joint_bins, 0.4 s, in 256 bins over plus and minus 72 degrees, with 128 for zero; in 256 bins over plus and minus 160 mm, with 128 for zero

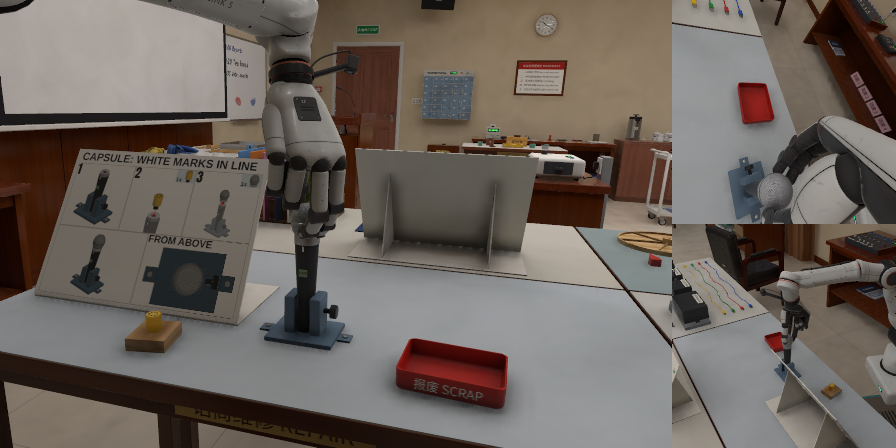R joints -5 17 78 -54 117 83, 609 -1 199, 15 29 -94, -44 -83 -33, 44, tips 23 29 177, 34 95 178, 8 93 178, -14 57 91, -30 56 82. Torso joints 344. Camera 40 -477 364, 78 58 -23, 60 -80 3

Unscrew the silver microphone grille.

130 121 137 138 100 81 53 127 132 126 127 124 126 128 124 127 128 129 124 128 129 124 128
